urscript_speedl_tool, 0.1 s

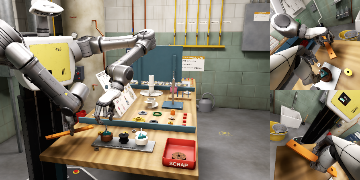R -306 471 1009, 0 100 0, -53 0 85, 23, tips 15 31 134, 26 69 135, 7 70 135, -11 47 60. L -142 422 1030, -1 100 0, 69 1 72, 43, tips 14 -21 134, 25 -80 135, 6 -80 135, -11 -44 72. Base. Camera 1324, 0 26 96, 100 1 0

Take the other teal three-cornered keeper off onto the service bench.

speedl(in_tool([0.000, 0.000, 0.000, 0.00, 0.00, 0.00]), a=5) # right
rq_move(235) # right
set_thumb([0.010, 0.000, 0.008]) # right
set_index([0.000, 0.000, 0.000]) # right
set_middle([0.000, 0.000, 0.000]) # right
set_ring([0.000, 0.000, 0.000]) # right
speedl(in_tool([-0.001, 0.003, 0.044, -0.04, 0.01, -0.04]), a=5) # left
rq_move(150) # left
set_thumb([0.000, 0.000, 0.000]) # left
set_index([0.000, 0.000, 0.000]) # left
set_middle([0.000, 0.000, 0.000]) # left
set_ring([0.000, 0.000, 0.000]) # left
set_base([0.000, 0.000, 0.00])
